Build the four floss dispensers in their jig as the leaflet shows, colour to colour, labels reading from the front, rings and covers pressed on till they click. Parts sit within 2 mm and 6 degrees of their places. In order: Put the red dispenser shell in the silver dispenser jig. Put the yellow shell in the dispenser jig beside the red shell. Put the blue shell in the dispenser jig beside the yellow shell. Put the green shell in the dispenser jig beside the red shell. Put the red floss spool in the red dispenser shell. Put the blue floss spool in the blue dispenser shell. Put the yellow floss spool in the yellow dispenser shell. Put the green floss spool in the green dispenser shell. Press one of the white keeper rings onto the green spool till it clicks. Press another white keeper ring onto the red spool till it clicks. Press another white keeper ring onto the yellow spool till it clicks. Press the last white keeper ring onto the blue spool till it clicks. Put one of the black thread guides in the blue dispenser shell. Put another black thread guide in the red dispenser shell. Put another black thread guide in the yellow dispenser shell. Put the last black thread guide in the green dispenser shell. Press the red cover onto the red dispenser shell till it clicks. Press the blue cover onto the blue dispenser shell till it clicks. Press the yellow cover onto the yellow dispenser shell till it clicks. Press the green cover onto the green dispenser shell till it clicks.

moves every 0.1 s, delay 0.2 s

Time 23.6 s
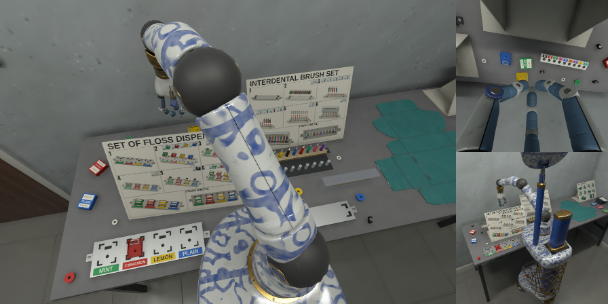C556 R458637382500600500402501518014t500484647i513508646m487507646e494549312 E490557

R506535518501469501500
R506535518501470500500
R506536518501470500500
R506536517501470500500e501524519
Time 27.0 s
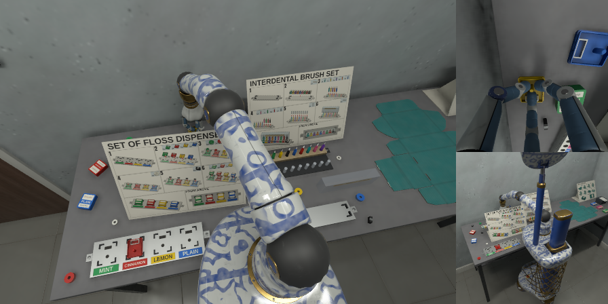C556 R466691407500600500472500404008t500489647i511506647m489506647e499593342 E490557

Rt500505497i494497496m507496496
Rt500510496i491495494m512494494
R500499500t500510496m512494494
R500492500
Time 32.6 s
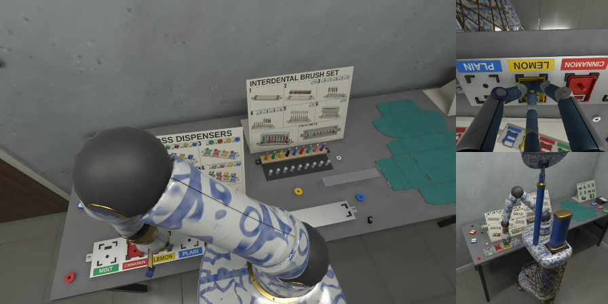C556 R448688285500600501406500535003t500491647i508505646m491505646e474549277 E490557

R500500500t499511494m515490491
Rt499511494m514490491
Rt499511494
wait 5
Rt499508496i491496495m510493494
Rt500502499i497499499m503498499
Rt500499500i501500500m499500500
Rt500499500i501501500m499501500
Rt500498500i502501500m498501500
Rt500498500
Rt500496500i503502500m497502500
Rt500496500
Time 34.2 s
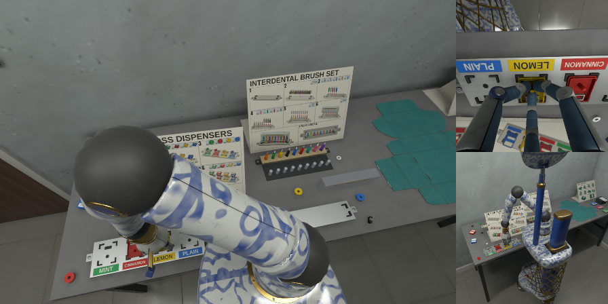C556 R448688285500600501406500534008t500489647i510506646m489506647e474548277 E490557

Rm499501500
Ri502501500
R500498500
R500491500
R501483502499500500500
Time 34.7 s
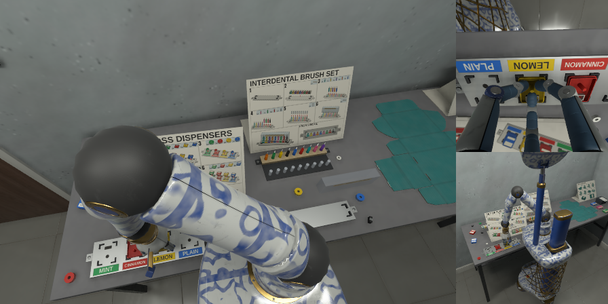C556 R448688285500600501406500534014t500485647i512507646m487508647e474549277 E490557

R503472509
R505462519
R509454531
R511450540500501500500
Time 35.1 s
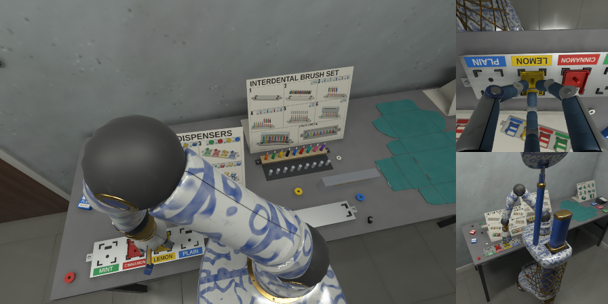C556 R448681287500600500406500534015t500485647i513508646m487508647e480543277 E490557

R512448544
R512447546
R512448545500501499500
R512448545
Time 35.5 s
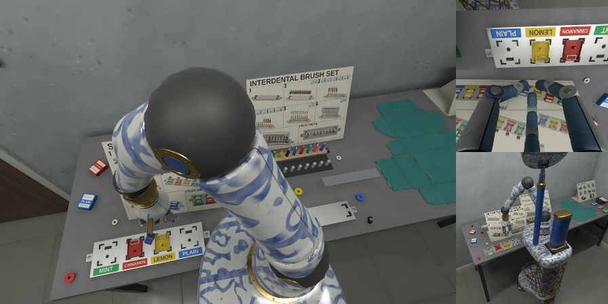C556 R452660302499600500406499535015t500485647i513508646m487508647e497533281 E490557

R513447546
R514448546
R516450547501501499500
R518455550
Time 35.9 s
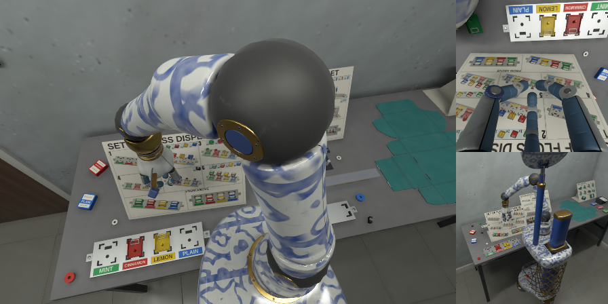C556 R457638321499600500407499536015t500485647i513508646m487508647e511528281 E490557

R518468556500501499500
R518484562
R517505564
R517522562501501500500e479519538
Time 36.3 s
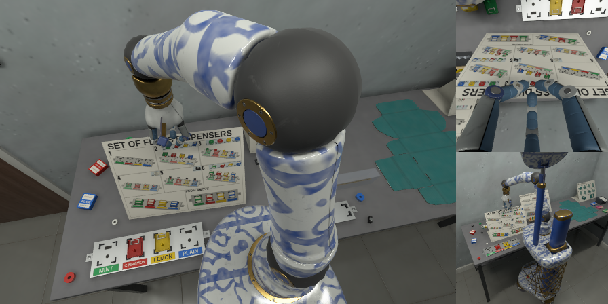C556 R464620343500600500407500537015t500485647i513508646m487508647e514528285 E490557

R516537556
R515546550
R515553545
R516557540
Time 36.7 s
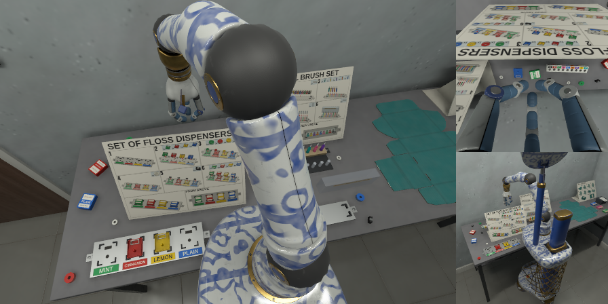C556 R472627368500600499407500538015t500485647i513508646m487508647e506535300 E490557

R517562531
R517565521
R518567512
R518566505
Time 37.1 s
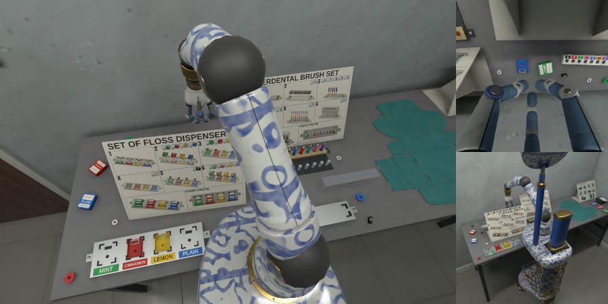C556 R478651385500600499407500538015t500485647i513508646m487508647e502548317 E490557

R516556501e497525519
R512544499
R508529498
R505517499
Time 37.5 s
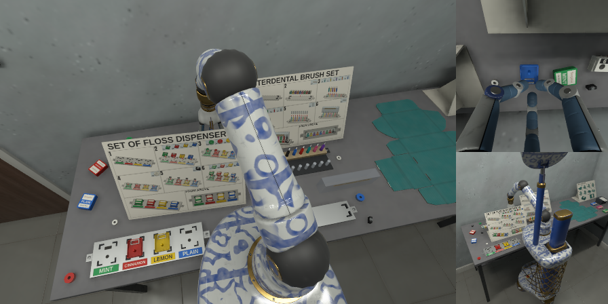C556 R486677388500600499407500538015t500485647i513508646m487508647e501561328 E490557

R502507499
hold
R500500500
hold
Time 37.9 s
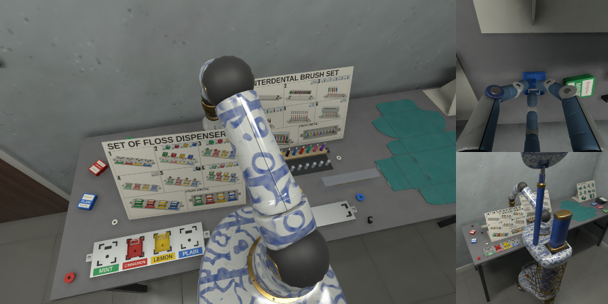C556 R488686387500600500408500538015t500485647i513508646m487508647e501565331 E490557

hold
R499501500
R497502500
R496503500
R497504500500500499500
R499508500
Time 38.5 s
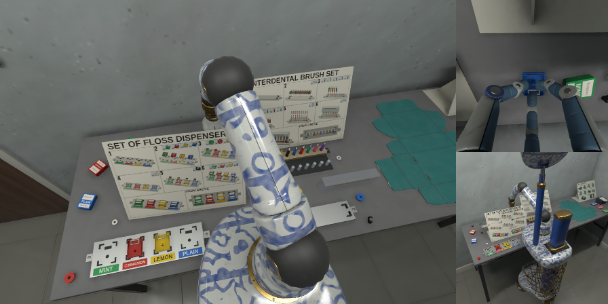C556 R488686387500600500407500538015t500485647i513508646m487508647e501565332 E490557

R500511500500500500500
R500510500
R500506500
hold
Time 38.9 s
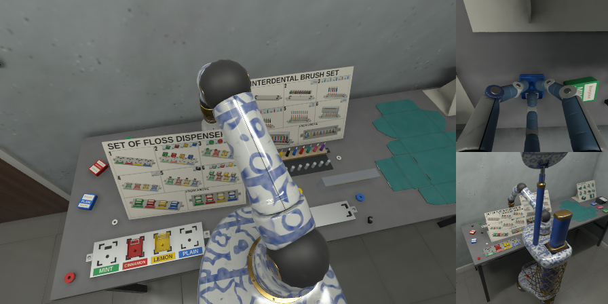C556 R487690387500600500407500538015t500485647i513508646m487508647e500568333 E490557

hold
R500500500t500501500m501499500
Rt500506500i496498500m505497500
hold
Rt500506499i496498500m505497499
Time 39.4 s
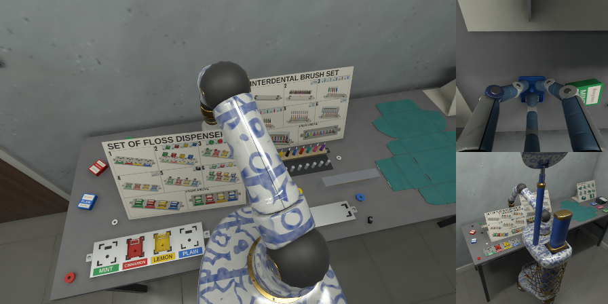C556 R487691387500600500407500538015t500485647i513508646m487508647e499569333 E490557

Rt500506500i496497500m505497500
Rt500502499i498499499m503498498
Rt500505497i493496496m508495495
Rt500509494i488493492m513493491
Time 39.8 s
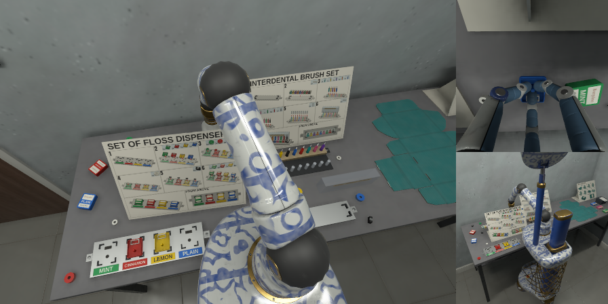C556 R487691387500600500407500538005t500491647i510506647m491505648e499569333 E490557

Rt500511494i486492491m514492491
R500495500
R500488500
R500476500
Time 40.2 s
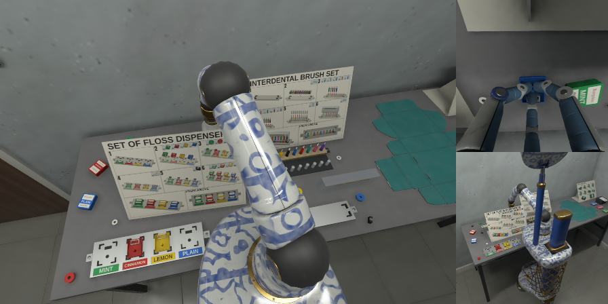C556 R487691387500600500407500538003t500492646i509505646m492505646e499569333 E490557

R500464500
R498452500
R496442500
R496435499499499500500
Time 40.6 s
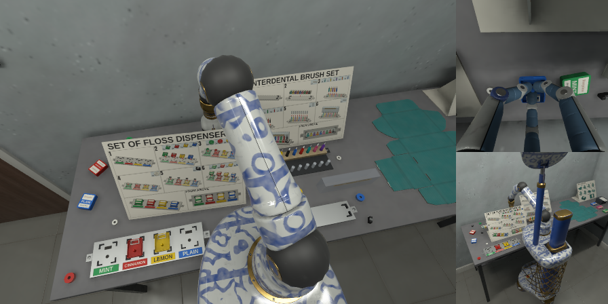C556 R487682387500600500407500538003t500492646i509505646m492505646e501562330 E490557

R496434497
R496434492
R497435487e506473470
R498436482500499500500
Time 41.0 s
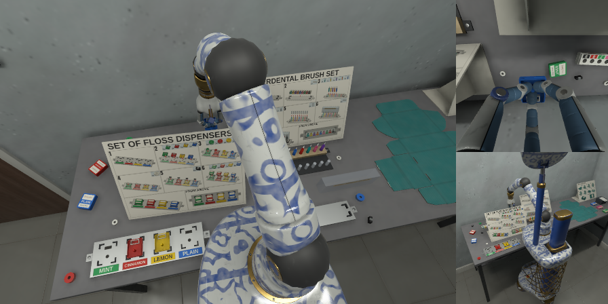C556 R485655387500600500407500537003t500492646i509505646m492505646e504550320 E490557

R498437479
R499444480
R499454483
R499468488
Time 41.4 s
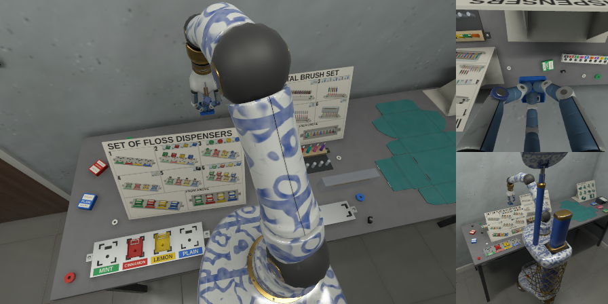C556 R484628380499600501407499536003t500492646i509505646m492505646e509538307 E490557

R499479493
R500490496
hold
R500499500499499500500
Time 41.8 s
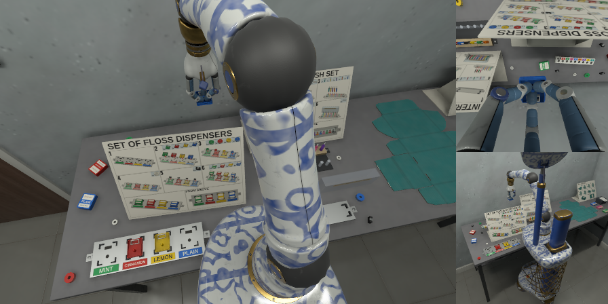C556 R483613375500600501407499536003t500492646i509505646m492505646e512533300 E490557

hold
hold
B498501500
B491504500
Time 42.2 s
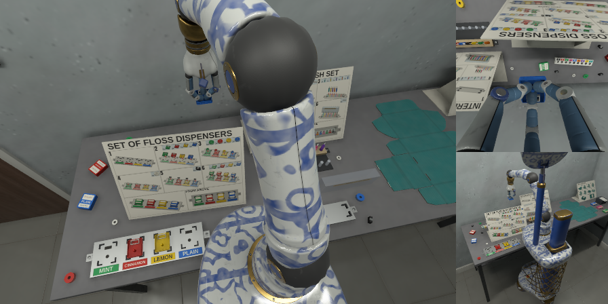C556 R483612374500600500406500535003t500492646i509505646m492505646e512533300 E490557

B483509500
B475513500
B468516500
B463519499
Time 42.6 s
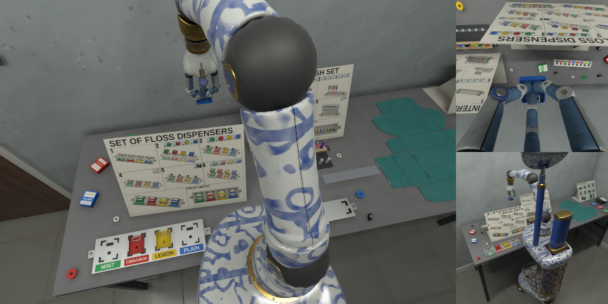C556 R483612374500600500406500535003t500492646i509505646m492505646e512533299 E490557

B459521499
R500500500 B457522500
B457522500
B459521499
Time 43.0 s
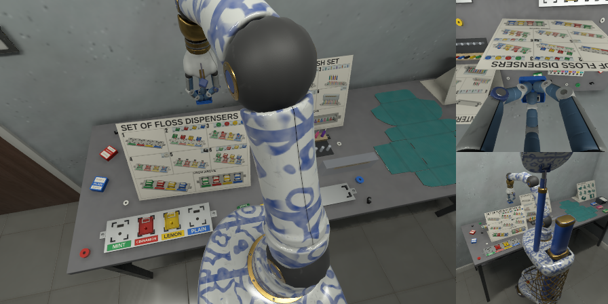C556 R483612374500600500406500535003t500492646i509505646m492505646e512533299 E490557

B463519499
B469516500
B476512500
B483509500
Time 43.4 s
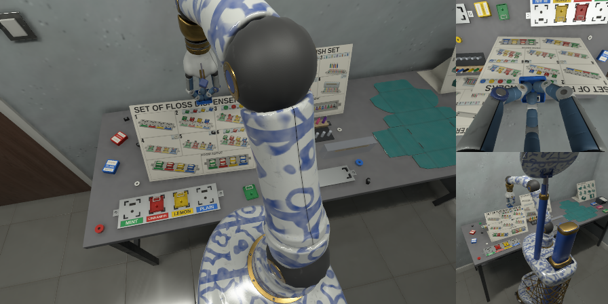C556 R483612375500600500406500535003t500492646i509505646m492505646e512533300 E490557

B492504500
hold
hold
hold
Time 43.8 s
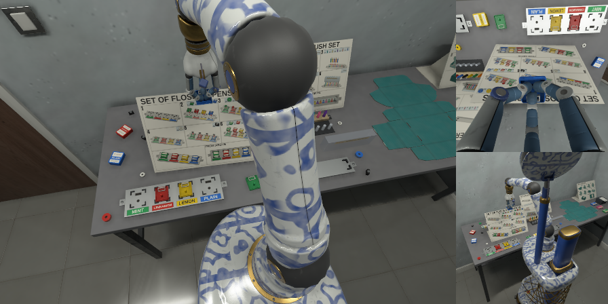C556 R483612375500600500406500535003t500492646i509505646m492505646e512533300 E490557

hold
hold
R500506496
R500514491
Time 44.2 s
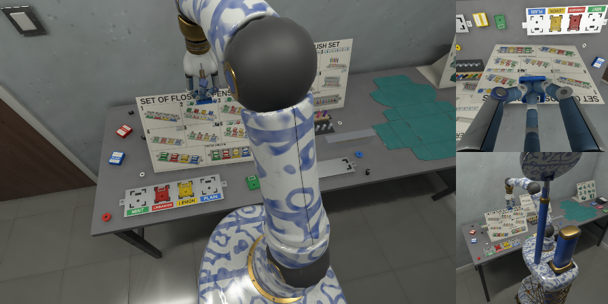C556 R483612374500600500406500535003t500492646i509505646m492505646e512533300 E490557

R500525485
R500535479
R500545473500499500500
R500553468
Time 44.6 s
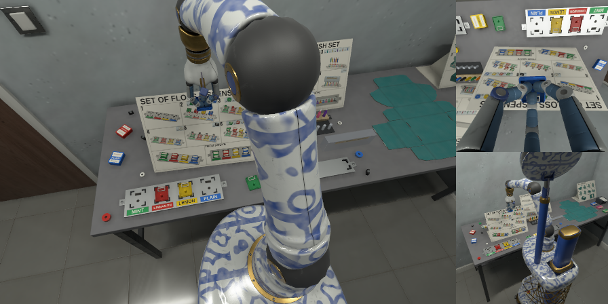C556 R483618371500600500406500535003t500492646i509505646m492505646e512532298 E490557

R500557467
R500558468
R500559469500499500500m513493492
R500559470
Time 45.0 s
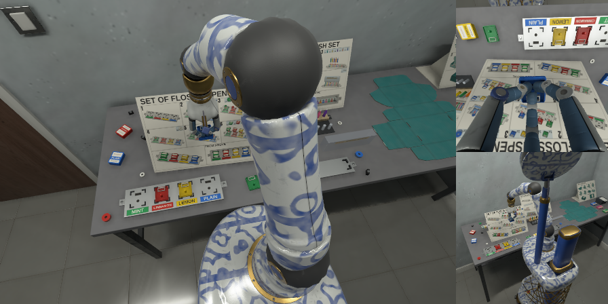C556 R483640358500600500406500535003t500492646i509505646m492505646e511532296 E490557

R500560470
R500558471
R500550477
R500540484
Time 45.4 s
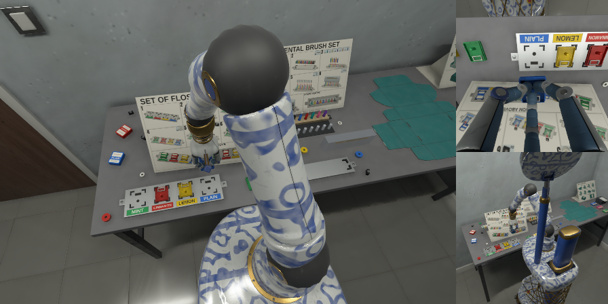C556 R483666345500600500406500534003t500492646i509505646m492505646e505537302 E490557

R500527491
R501517496
R501508499
R500502500
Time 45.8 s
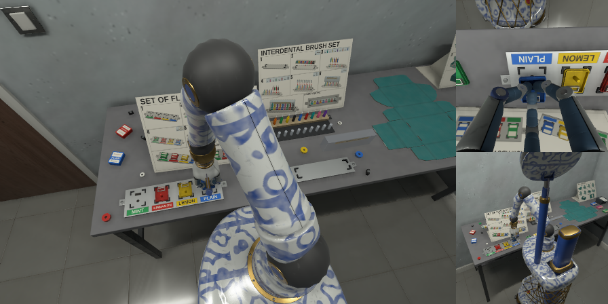C556 R483684337500600500406500534003t500492646i509505646m492505646e498545311 E490557

hold
hold
R501501498505501501500
R502502497509503502500
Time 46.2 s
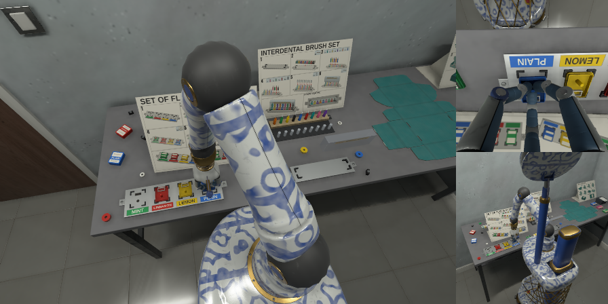C556 R483686337500600500406500534003t500492646i509505646m492505646e497547312 E490557

R501503497
R500504499502501500500
R500504499
R501502498499500500500
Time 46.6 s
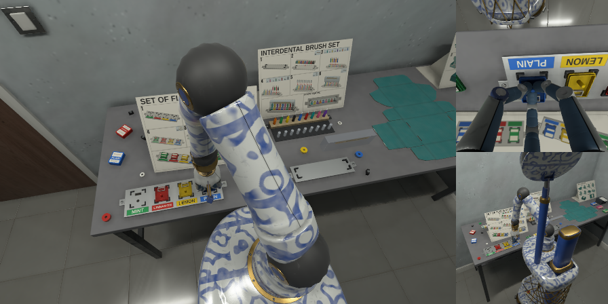C556 R484687336498600508407496536003t500492646i509505646m492505646e495546310 E490557

R501501500495500499500
R500501502492500499500
R499501502494500499500
hold
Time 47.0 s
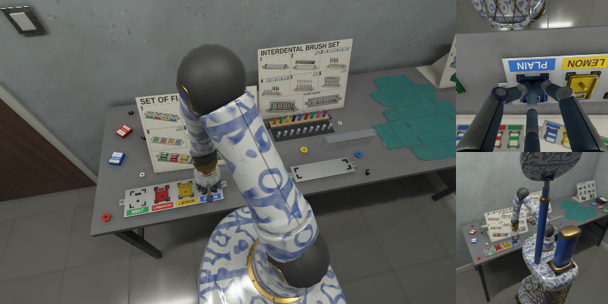C556 R484688336499600504407498536003t500492646i509505646m492505646e495547312 E490557

hold
hold
Rt500507496i489494494m509495495
Rt500503499i496498498m503498498
Rt500499500i501500500m499500500
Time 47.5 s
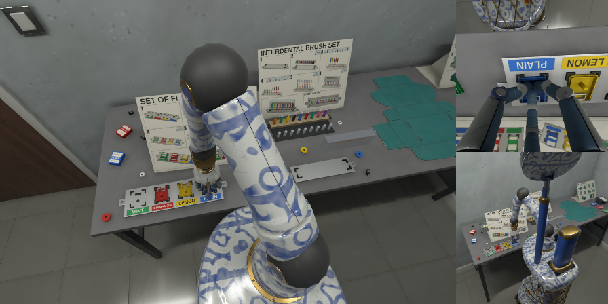C556 R484688336500600500407500536003t500492646i509505646m492505646e496548313 E490557

Rt500499500i501501500m499501500
Rt500498500i501501500m499501500
Rt500498500i502501500m498501500
Rt500496500i503502500m497502500
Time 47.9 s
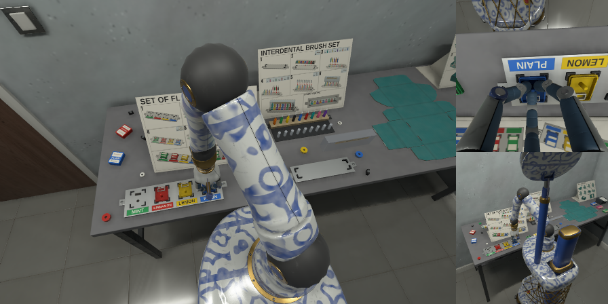C556 R484688336500600500407500536007t500490647i511506647m490506647e496548313 E490557

hold
Rt500497500i501500500m498501500
hold
R500499500t500499500m499500500
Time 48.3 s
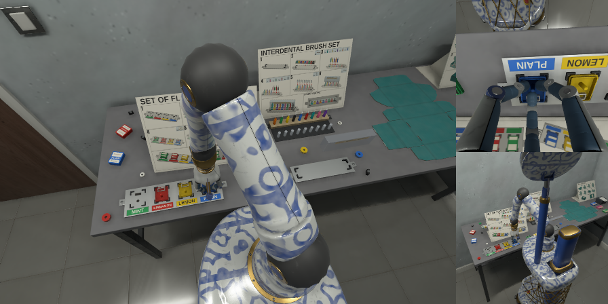C556 R484688336500600500407500536014t500486647i514508647m488507647e496548313 E490557

R500493500
R503486500
R512481501500499500500
R525480502500498500500
R542487504500497500500
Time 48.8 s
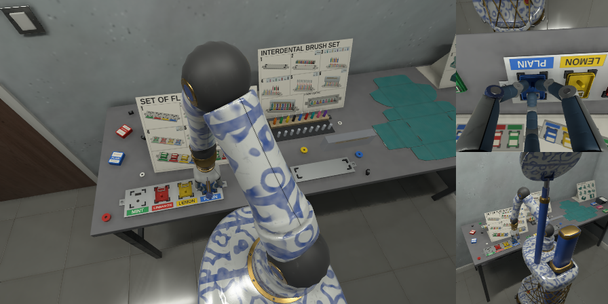C556 R484685336500600500407500536014t500485647i513507647m487507647e498546312 E490557

R555497505500496500500
R562505506500495499500
R560510506500495499500
R551512505500496499500
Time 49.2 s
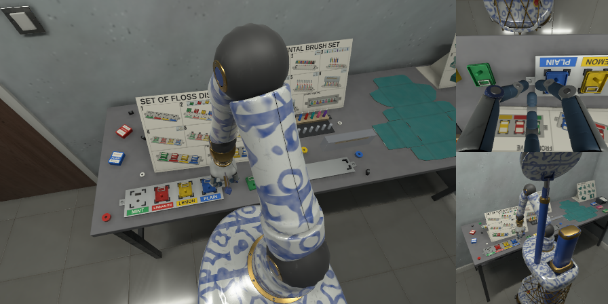C556 R500680338499600500405499532014t500485647i513507647m487507647e511541312 E490557

R540511503
R527508502500499499500
R516505501500499499500
R507502501
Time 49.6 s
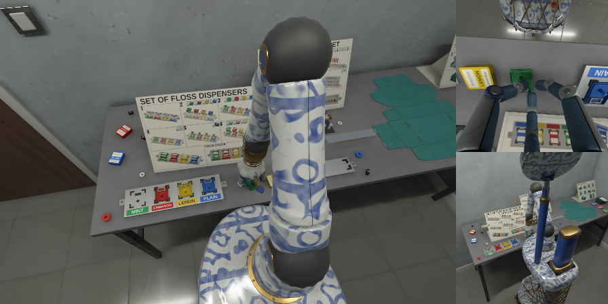C556 R522685339500600500404500527014t500485647i513507647m487507647e525543319 E490557

R502500500500500500500
hold
hold
R499501501
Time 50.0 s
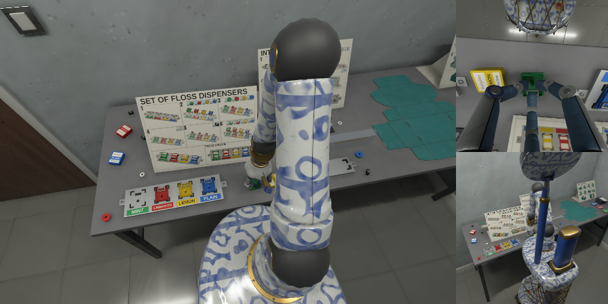C556 R526686340500600500403500526014t500485647i513507647m487507647e528544321 E490557

R499503501500499500500
R499507501
R500511500
R500510500
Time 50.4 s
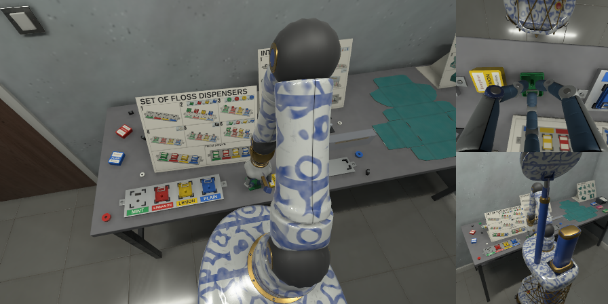C556 R526687340500600500403500525014t500485647i513507647m487507647e528544322 E490557

R500507500
hold
hold
hold
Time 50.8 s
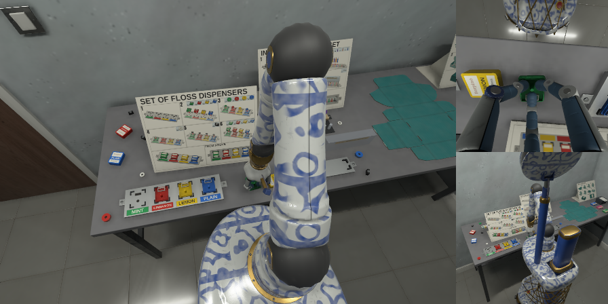C556 R526691340500600500403500525014t500485647i513507647m487507647e528548325 E490557

Rt500505500i496498500m505497500
hold
Rt500505500i495498500m505497500
Rt500505500i495498500m505497500
Rt500502499i498499499m503499499
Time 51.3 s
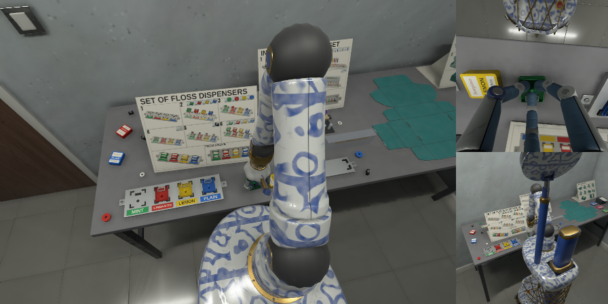C556 R526691340500600500403500525008t500488647i511506647m490506647e528548325 E490557

Rt500505497i494496496m508496495
Rt500509494i489493492m513493491
Rt500511494i486492491m514492490
R500496500m513492491
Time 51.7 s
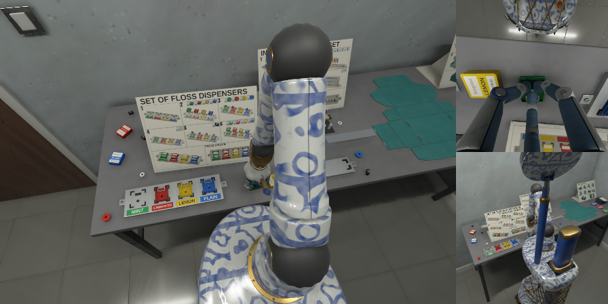C556 R526691340500600500403500525004t500490647i510505647m492505647e528548325 E490557

R500489500
R496480499
R489471497e489478473
R473472496500501500500e478480470
